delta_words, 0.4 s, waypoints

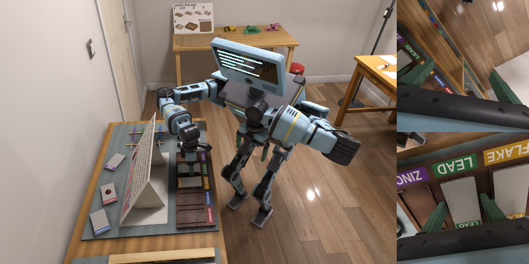R -46 930 888, 0 100 0, 7 0 -100, 68. L 209 758 808, 0 100 0, 75 0 -66, 110. Base. Camera 972, -1 63 78, 100 1 0

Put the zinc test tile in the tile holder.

R left 1 up 35 open 1 L right 0 B500500500
